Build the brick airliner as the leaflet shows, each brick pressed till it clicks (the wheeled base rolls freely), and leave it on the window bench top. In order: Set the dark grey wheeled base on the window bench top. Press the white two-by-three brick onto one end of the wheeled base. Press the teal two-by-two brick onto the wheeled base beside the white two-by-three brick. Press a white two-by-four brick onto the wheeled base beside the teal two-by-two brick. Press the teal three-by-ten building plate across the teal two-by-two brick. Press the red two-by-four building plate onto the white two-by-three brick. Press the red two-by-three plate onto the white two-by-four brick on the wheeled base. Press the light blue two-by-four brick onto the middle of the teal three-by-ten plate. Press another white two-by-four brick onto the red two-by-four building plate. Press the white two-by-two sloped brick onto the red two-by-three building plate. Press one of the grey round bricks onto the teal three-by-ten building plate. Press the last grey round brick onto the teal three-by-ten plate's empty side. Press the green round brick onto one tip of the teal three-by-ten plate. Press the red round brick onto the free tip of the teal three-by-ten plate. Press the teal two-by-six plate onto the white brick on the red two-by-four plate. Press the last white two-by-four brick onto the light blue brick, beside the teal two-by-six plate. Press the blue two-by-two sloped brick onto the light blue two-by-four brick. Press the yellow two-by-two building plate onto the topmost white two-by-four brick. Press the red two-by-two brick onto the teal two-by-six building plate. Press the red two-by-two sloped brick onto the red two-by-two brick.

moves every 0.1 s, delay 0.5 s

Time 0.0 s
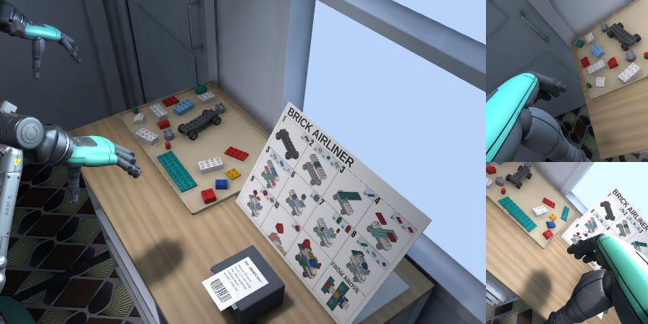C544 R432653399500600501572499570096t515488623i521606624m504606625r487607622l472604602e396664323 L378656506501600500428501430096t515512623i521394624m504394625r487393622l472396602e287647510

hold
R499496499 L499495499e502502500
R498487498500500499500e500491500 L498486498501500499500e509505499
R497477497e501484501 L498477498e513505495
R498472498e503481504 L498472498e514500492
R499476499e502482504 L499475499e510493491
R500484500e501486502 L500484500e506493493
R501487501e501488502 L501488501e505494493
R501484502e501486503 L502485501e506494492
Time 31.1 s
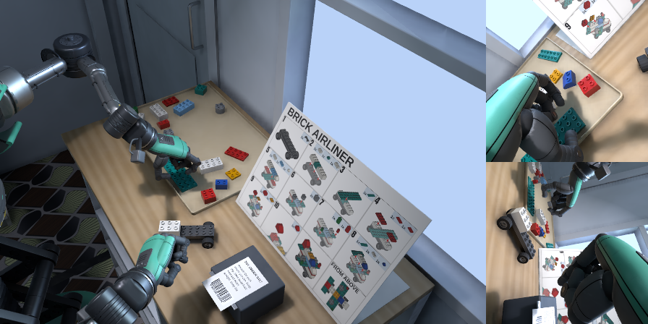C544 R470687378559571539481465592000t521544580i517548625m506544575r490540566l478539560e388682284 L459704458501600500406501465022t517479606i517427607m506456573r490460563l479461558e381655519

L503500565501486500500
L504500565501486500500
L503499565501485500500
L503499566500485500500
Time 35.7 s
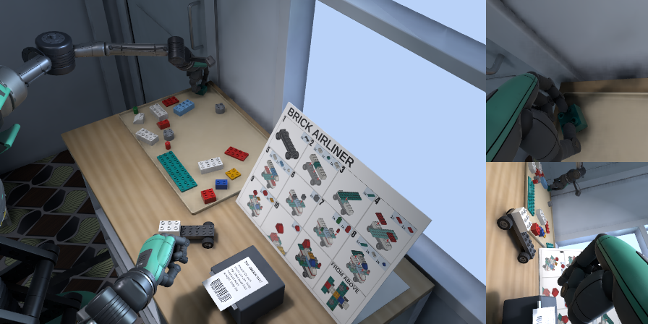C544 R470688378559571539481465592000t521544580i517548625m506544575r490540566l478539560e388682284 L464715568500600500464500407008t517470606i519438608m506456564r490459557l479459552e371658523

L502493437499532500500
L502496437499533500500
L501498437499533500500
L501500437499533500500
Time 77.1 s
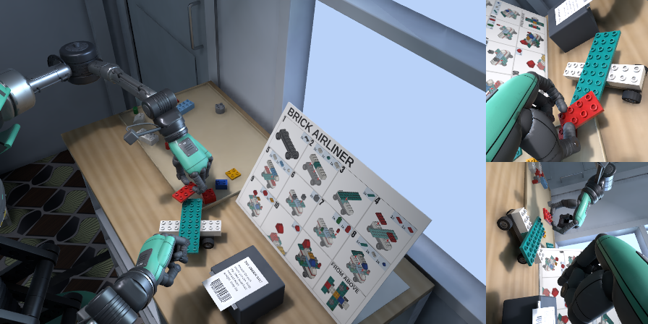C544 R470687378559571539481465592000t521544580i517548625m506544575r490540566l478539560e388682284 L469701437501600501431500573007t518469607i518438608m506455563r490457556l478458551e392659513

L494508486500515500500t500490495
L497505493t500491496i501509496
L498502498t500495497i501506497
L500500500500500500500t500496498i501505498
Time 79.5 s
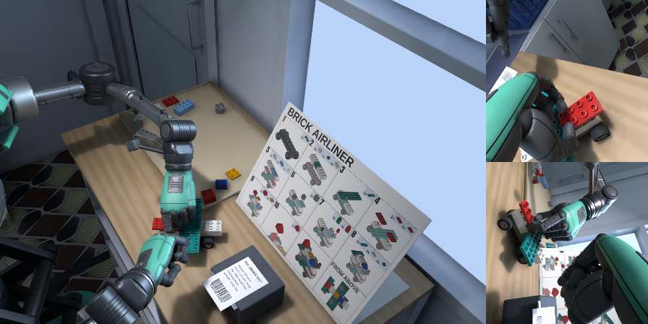C544 R470687378559571539481465592000t521544580i517548625m506544575r490540566l478539560e388682284 L461707415501600498502502600008t518469607i518438608m506455564r490457556l478458551e405666499

hold
Lt500494498
Lt500493497i502508496
Lt500492496i502509495
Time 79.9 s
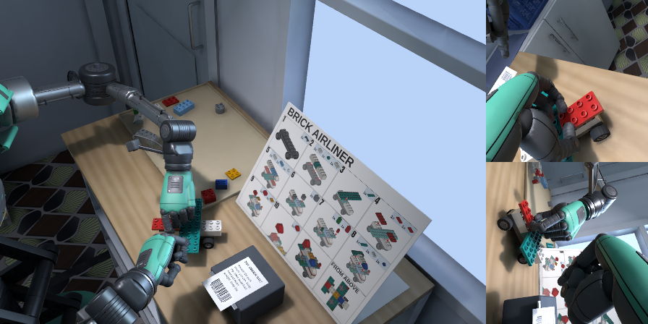C544 R470687378559571539481465592000t521544580i517548625m506544575r490540566l478539560e388682284 L460707415502600498502502600008t518469607i518438608m506455564r490457556l478458551e405666499

L500504500t500491496i502510495
L500507500t500490496
L500509500
L500512500
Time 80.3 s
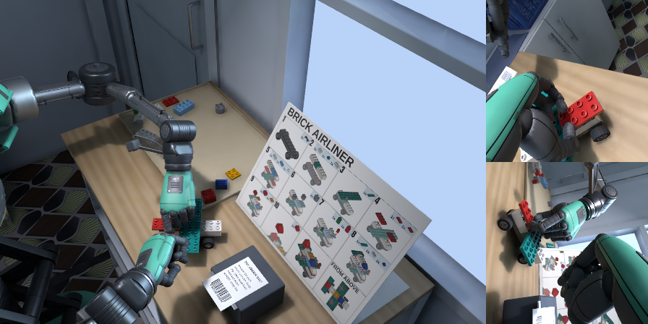C544 R470687378559571539481465592000t521544580i517548625m506544575r490540566l478539560e388682284 L460707415502600498502502600008t518469607i518438608m506455563r490457556l478458551e405666499

L500513500
L499516500
L499518500
L499520500
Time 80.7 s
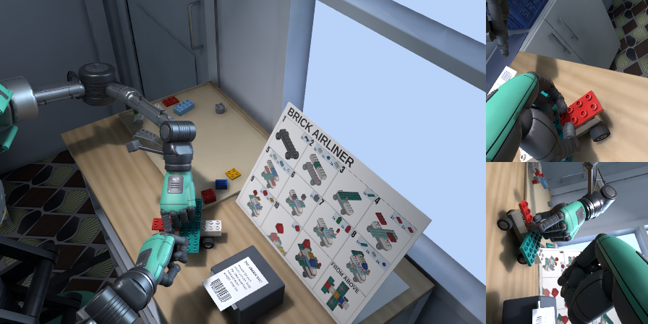C544 R470687378559571539481465592000t521544580i517548625m506544575r490540566l478539560e388682284 L461707415502600497502502600008t518469606i518438607m506455563r490457556l478458551e405667499

L500520500
L500518500
L500510499
L499501499
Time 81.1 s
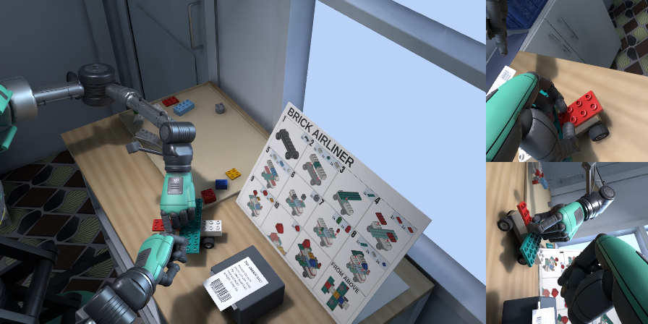C544 R470687378559571539481465592000t521544580i517548625m506544575r490540566l478539560e388682284 L461708415503600497501503600008t518469605i518437607m506455563r490457556l478458551e404667499

L500500499
L500500500
hold
hold
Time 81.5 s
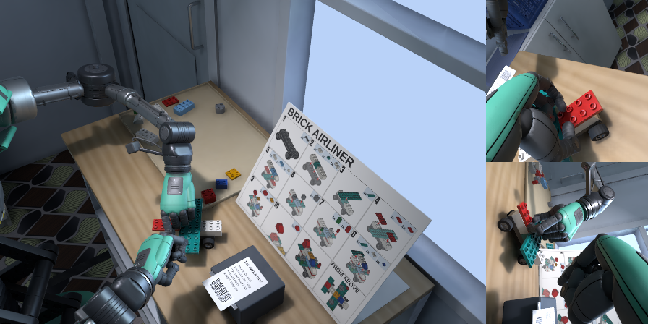C544 R470687378559571539481465592000t521544580i517548625m506544575r490540566l478539560e388682284 L461708415502600498502502600008t518469605i518437606m506455563r490457556l478458551e405667499

hold
hold
L500500500t500494497i501506497
L500499500t500499500i500501500
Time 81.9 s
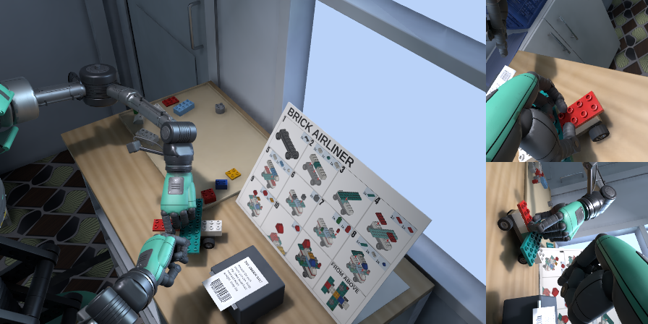C544 R470687378559571539481465592000t521544580i517548625m506544575r490540566l478539560e388682284 L461708415502600498502502600007t518469607i518438608m506455563r490457556l478458551e405667499

Lt500501500i500499500
L500497500t500502500i500498500
L499490504500499500500t500503501i500497500e499492504
L499483511500498500500t500502500m500501503r500501502l500501501
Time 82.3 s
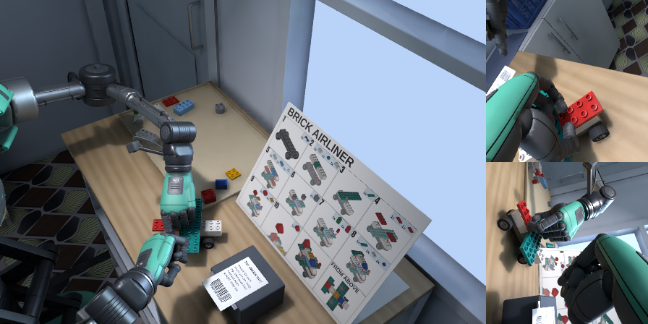C544 R470687378559571539481465592000t521544580i517548625m506544575r490540566l478539560e388682284 L461708415502600498502502600007t518469607i518438608m506455563r490457556l478458551e405667499

L498486527500494500500m500501506r500502504l500500503
L497493543500491500500m500500507r500501503l500501504
L496499555500490501500m500500506r500501506l501503504
L496500560500489501500m500500506r500501505l501502505
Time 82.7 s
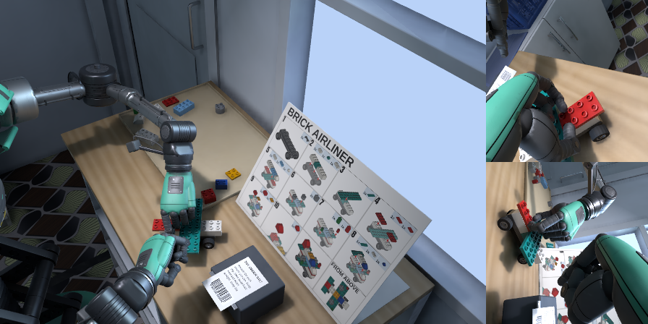C544 R470687378559571539481465592000t521544580i517548625m506544575r490540566l478539560e388682284 L460706416501600498501502600010t517471607i518436608m506455563r490457556l478458551e405666500

L496501561501488501500r500501505e463493527
L497500561501488500500r500500502e463492524
L497499560501489500500r500500502l500500502e465492520
L497501561501489501500e468493516
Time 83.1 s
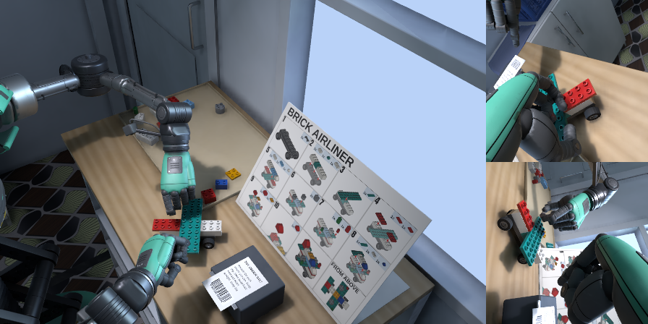C544 R470687378559571539481465592000t521544580i517548625m506544575r490540566l478539560e388682284 L460702429502600498492502600011t517472607i518435608m506456569r490459560l478459554e399664506

L497500561500488501500
L496500561500488501500
L496500561501488501500
L497500561501488501500
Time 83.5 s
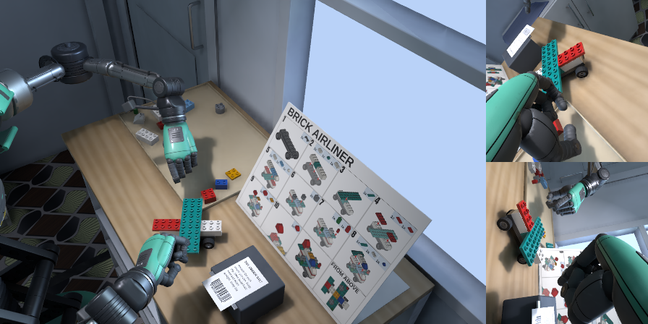C544 R470687378559571539481465592000t521544580i517548625m506544575r490540566l478539560e388682284 L458702454502600499475502597011t517472607i518435608m506456574r490460565l479461558e383662518

L497500561501488500500
L497500561500489500500
L497499561500489500500
L497500561501488501500
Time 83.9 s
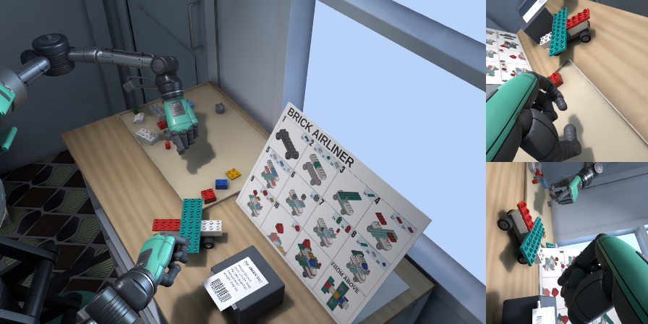C544 R470687378559571539481465592000t521544580i517548625m506544575r490540566l478539560e388682284 L456703484501600499457501590011t517472607i518435608m506456574r490460566l478461560e367659525

L496502561501488501500
L497505560501489500500
L497510554501490500500
L498515545501491500500
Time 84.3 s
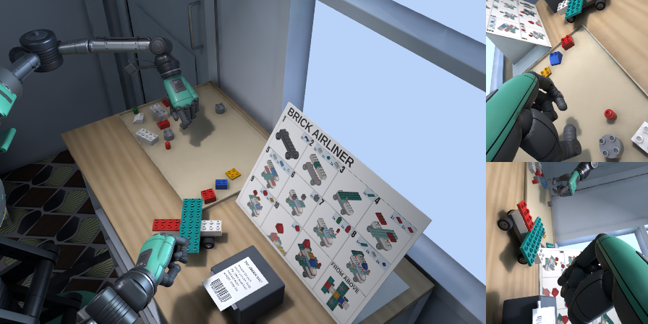C544 R470687378559571539481465592000t521544580i517548625m506544575r490540566l478539560e388682284 L455702510501600499442501582011t517472607i518435608m506456574r490460566l478461560e360657526

L498518530501494501500
L499518517501496500500
L500512506
hold
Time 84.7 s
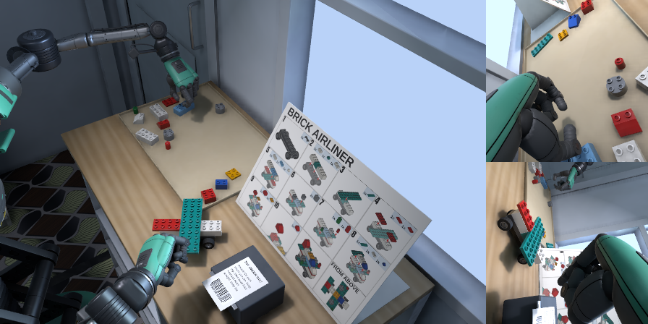C544 R470687378559571539481465592000t521544580i517548625m506544575r490540566l478539560e388682284 L453704532500600499431501572011t517472607i518435608m506456574r490460566l478461560e360657526

hold
hold
hold
hold
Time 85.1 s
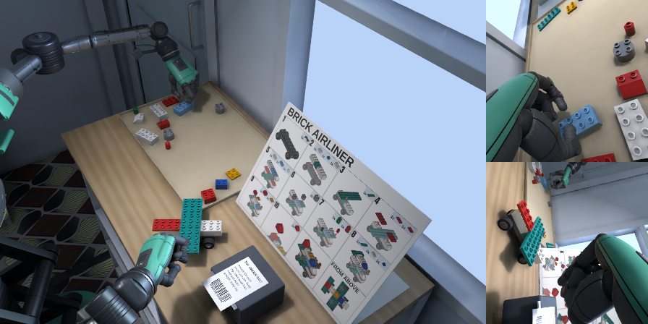C544 R470687378559571539481465592000t521544580i517548625m506544575r490540566l478539560e388682284 L452711543500600500425500566011t517472607i518435608m506456574r490460566l478461560e362659526

L500506500
L499512500499501500500
L499514500
L499511500
hold
L499502500
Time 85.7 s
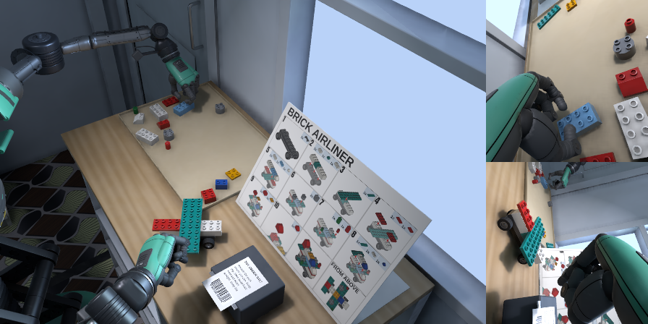C544 R470687378559571539481465592000t521544580i517548625m506544575r490540566l478539560e388682284 L453712543500600500425500566011t517472607i518435608m506456574r490460566l478461560e362659526

hold
hold
Lt500497500i500502500
Lt500495500i500505500
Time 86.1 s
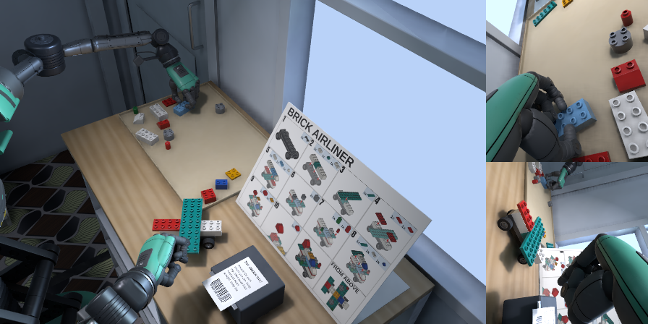C544 R470687378559571539481465592000t521544580i517548625m506544575r490540566l478539560e388682284 L452717543500600499426501567011t517472607i518435608m506456574r490460566l478461560e363661526

hold
Lt500501500i500500501
Lt501497498i501503498r500500499l501500499
Lt501493496i501506496m500500497r500500497l501500497
Lt501491496i502508496
Lm500500497r500500497
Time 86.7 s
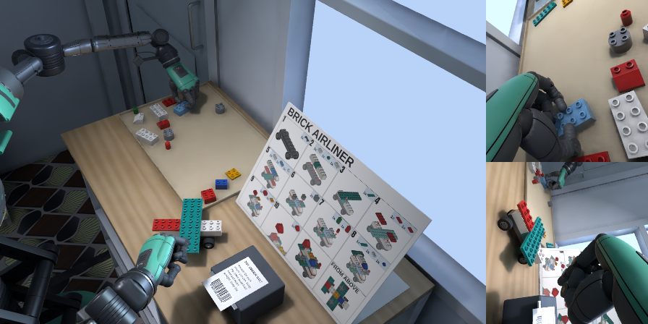C544 R470687378559571539481465592000t521544580i517548625m506544575r490540566l478539560e388682284 L452717543500600499426501567009t517470607i518436608m506456574r490460566l478461560e363661526

Lt501491496i502509496m500500497r500500497l501500497
Lm500500497
Lm500500497r500500497
Lm500500497r500500497l500500498
L500499499
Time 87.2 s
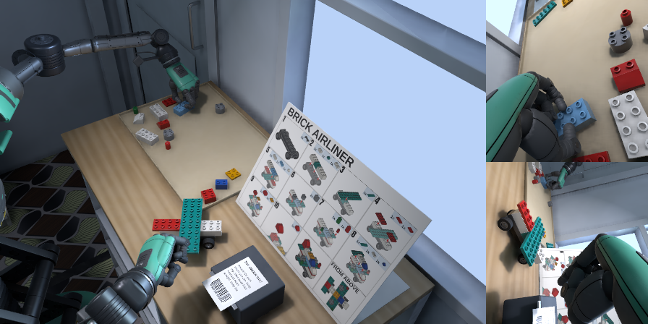C544 R470687378559571539481465592000t521544580i517548625m506544575r490540566l478539560e388682284 L452717543500600499426501567009t518470606i518436607m506456571r490460563l479461557e363661526

L501492498m500500497r500499497l500499498e499495500
L504484495e500494500
L513485485e505497499
L521493475t500491497m500499498r499499499l500499499e513501498
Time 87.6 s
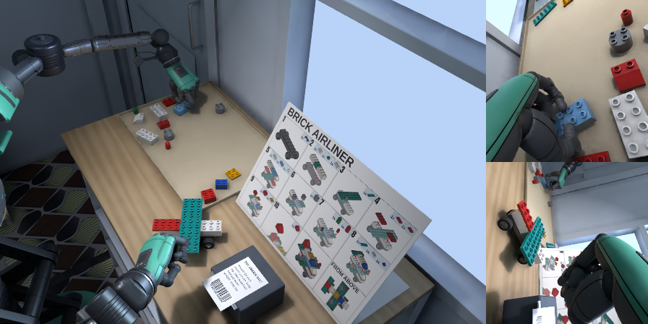C544 R470687378559571539481465592000t521544580i517548625m506544575r490540566l478539560e388682284 L452717543500600499426501567009t518470606i518436607m506456567r490460560l479461554e363661526

L524502473
L520507477
L512511486t500491496i501509497r500499499l500499499
L504511494
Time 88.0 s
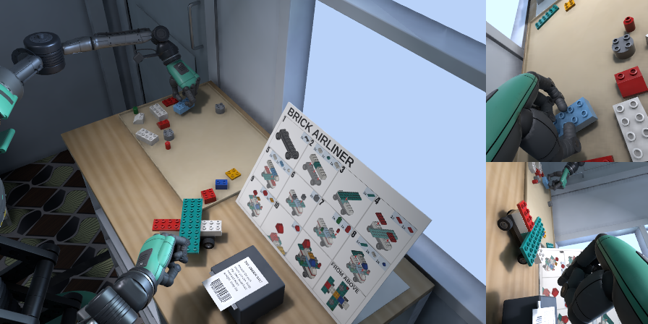C544 R470687378559571539481465592000t521544580i517548625m506544575r490540566l478539560e388682284 L454713542500600500426500567007t518469606i518437607m507456565r491459557l479460552e363659526

L500507499
Lr500499499
Lt501494497i501506497
Lt501495498i501505498r500499500
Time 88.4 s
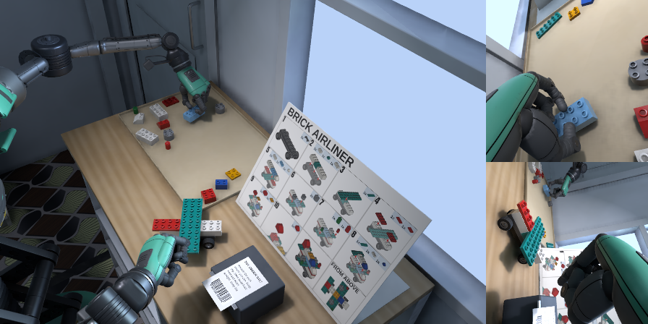C544 R471687378559571539481465592000t521544580i517548625m506544575r490540566l478539560e388682284 L463715531500600499426500567008t518469607i518437607m506455563r490458557l478459551e369661524

Lt500497498i500503498
Lt500499500i500501500
L500499500t500501500i500499500r500501500
hold
L500497500t500503501i500498500
L500490500t500502500i500498500m500501504r500501502l500501501
L500483500m500500506r500501506l500502505
L500481500m500500507r500501506l500502504
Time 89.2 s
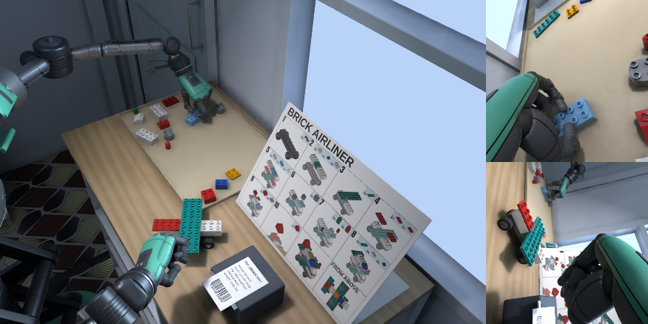C544 R470687378559571539481465592000t521544580i517548625m506544575r490540566l478539560e388682284 L463716531500600499426500567008t517469607i518437608m506455563r490457556l478458551e369661524

L500483500m500500506r500501504l501501506
L500489500m500501505r500500502
Lm500501504r500500502l501500504
Ll500500502
Lr500500502
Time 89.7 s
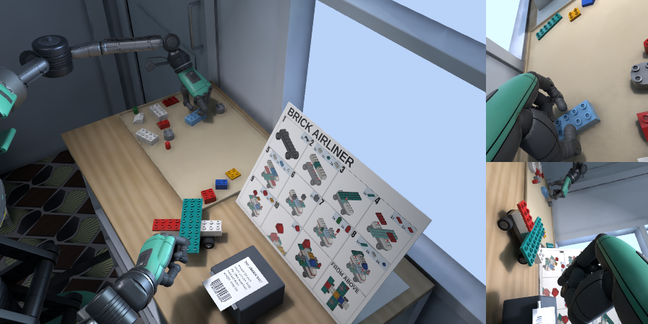C544 R470687378559571539481465592000t521544580i517548625m506544575r490540566l478539560e388682284 L463713531500600500426500567011t517472607i518435608m507456566r490459558l478459552e368661524

Li500499500
Lt513494502i499492503m499499506r500500502
Lt535477500i499463509m498490531r499502515l501502505
Lt546459489i502438501m497447551r496477548l497494529
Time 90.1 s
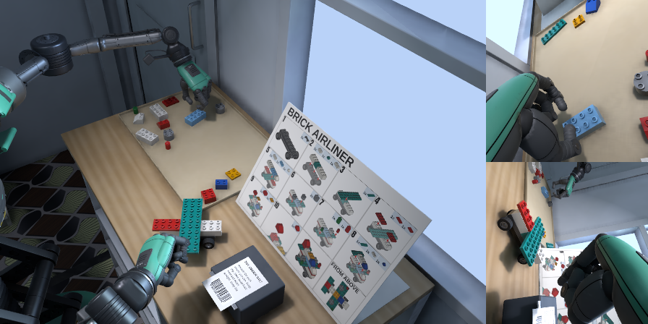C544 R470687378559571539481465592000t521544580i517548625m506544575r490540566l478539560e388682284 L463708531500600499426500567011t517472607i518435608m507457573r490459563l479460558e368660524

L500499500t537446475i507439491m498403531r491427550l488459545
Lt510444466i508458481m500401497r493395516l477425527
Lt491460474i508481485m501437477l481426502
Lt489480486i504495496m501486491r501468486l495453483
Lt494498500i499507508m500507506r501497497l500487491
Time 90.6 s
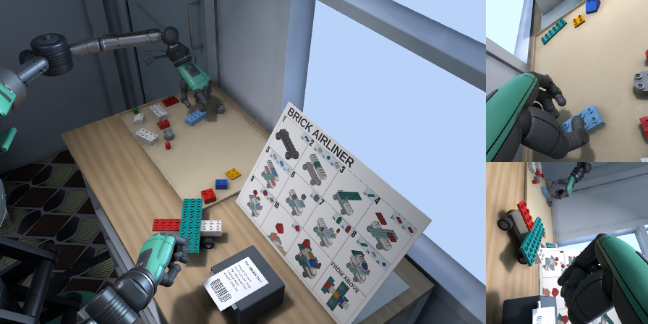C544 R470687378559571539481465592000t521544580i517548625m506544575r490540566l478539560e388682284 L463708531500600499426500567014t549454608i516401618m505447606r490461583l481462567e368660524

Lt498514510i492539526m499546520r501521513l502502500
Lt489529514i491570527m500587500r503569511l506539513
Lt477541509i495580515m502592464r506593477l515571493
Lt468544497i498554503m503560454r506575454l516571468
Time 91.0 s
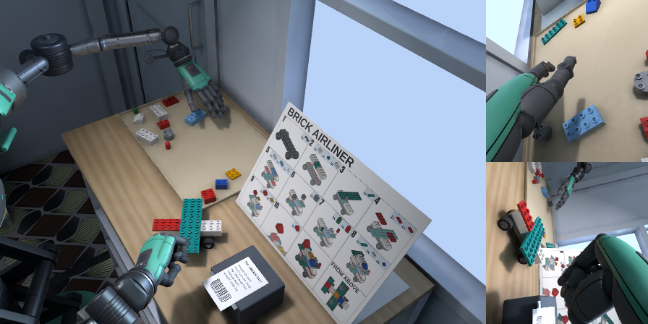C544 R470687378559571539481465592000t521544580i517548625m506544575r490540566l478539560e388682284 L463708531500600499426500567028t560398575i526359599m504350606r483359602l458383592e368660524

Lt475532495i500526497r504533452l507541458
Lt485518496m501503489l505511470
Lt495505497m500501494r500500491l504500489
L498499501t498503497i500503499m500500495l501500495
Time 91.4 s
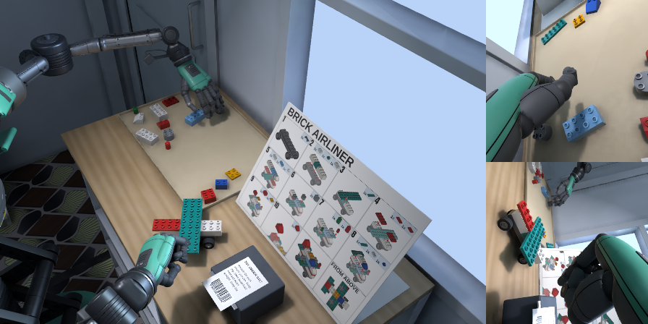C544 R470687378559571539481465592000t521544580i517548625m506544575r490540566l478539560e388682284 L463708531500600499426500567000t552416587i517408627m503418622r485405620l463403604e368660524

L492496507t498502498i500505499
L483493515
L471494525
L462497532
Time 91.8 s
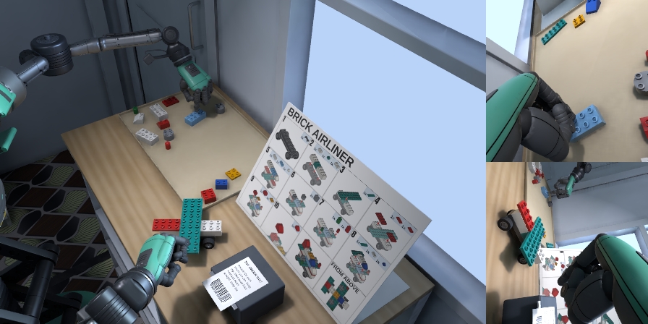C544 R470687378559571539481465592000t521544580i517548625m506544575r490540566l478539560e388682284 L463708531500600499426500567000t523454583i517447626m506457579r490460569l477462563e368660524

L459499535
L462501534
L470504526
L480507517
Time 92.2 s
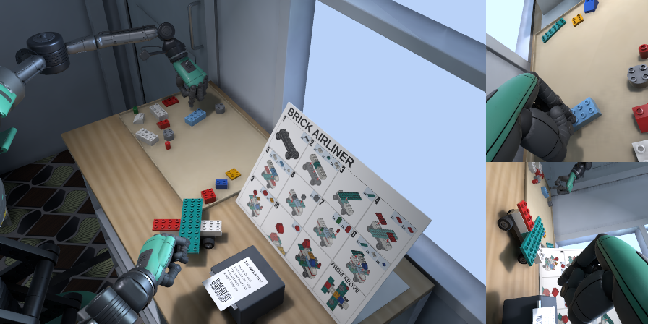C544 R471687378559571539481465592000t521544580i517548625m506544575r490540566l478539560e388682284 L456706537500600500426500567000t521456581i517453624m506457575r490459566l478461560e363658526

L490506508
L497503503
hold
hold
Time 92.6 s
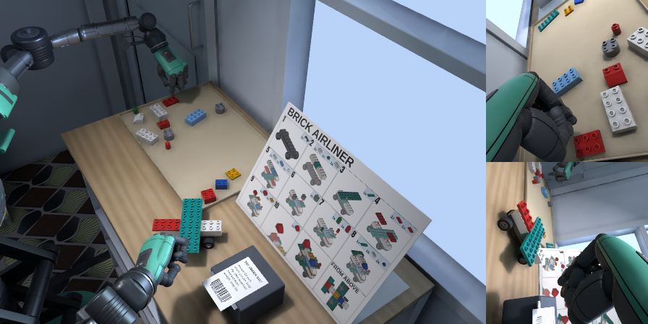C544 R470687378559571539481465592000t521544580i517548625m506544575r490540566l478539560e388682284 L441707550500600499426501567000t521456581i517454624m506457575r490459566l478462560e354656527

L500507500
L499516500
L499519501
L500515500501501500500
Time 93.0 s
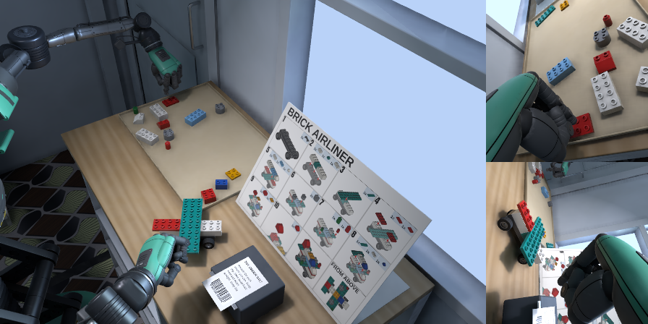C544 R470687378559571539481465592000t521544580i517548625m506544575r490540566l478539560e388682284 L438709553500600499426500567000t521456581i517454624m506457575r490459566l478462560e353656527

L502508497
L505502494500500500500
L507501491
L508501491
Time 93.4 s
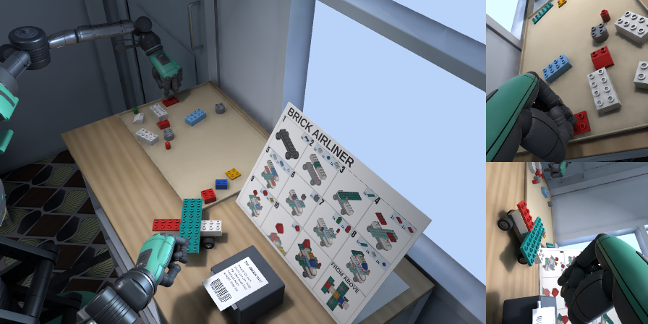C544 R470687378559571539481465592000t521544580i517548625m506544575r490540566l478539560e388682284 L438714553500600499426500567000t521456581i517454624m506457575r490459566l478462560e354656527

L508501491
L507499492
L505492495
L502485498i499496501
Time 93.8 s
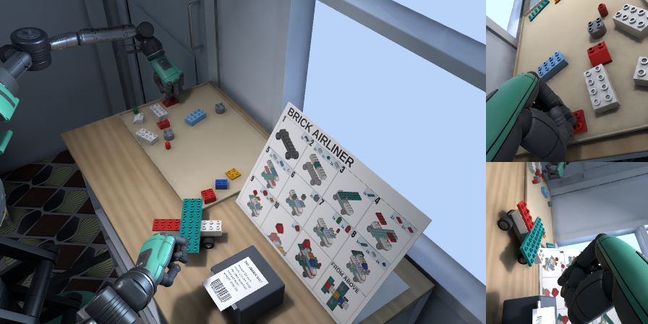C544 R470687378559571539481465592000t521544580i517548625m506544575r490540566l478539560e388682284 L440716551500600500426500567000t521456581i518456623m506457575r490459566l478462560e354657527

L500481500
L499482500i500498501
L499488500i500498501
hold
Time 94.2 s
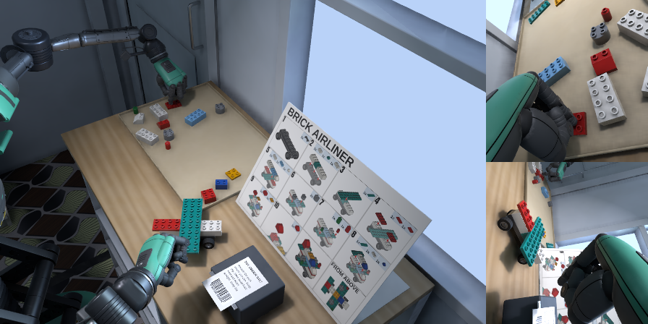C544 R470687378559571539481465592000t521544580i517548625m506544575r490540566l478539560e388682284 L443715548500600500426500568000t521456581i518454624m506457575r490459566l478462560e355657527

hold
hold
Lt500499502i499497501
Lt499502518i498483504
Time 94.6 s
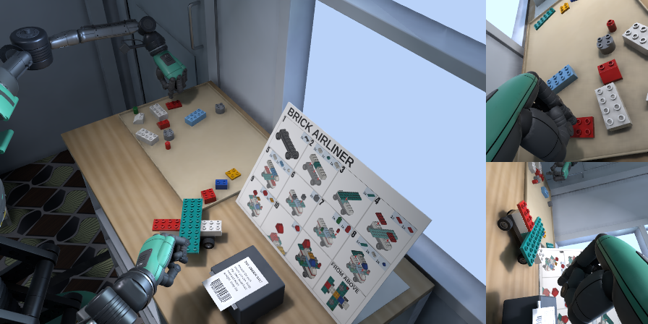C544 R470687378559571539481465592000t521544580i517548625m506544575r490540566l478539560e388682284 L443708548500600500426500567000t521456581i517454624m506457575r490459566l478462560e355656527

Lt497519538i497462504
Lt495542541i498450499l501500500
Lt495552526i500462497
Lt497538508i500476495
Lt499520498
Lt500508498
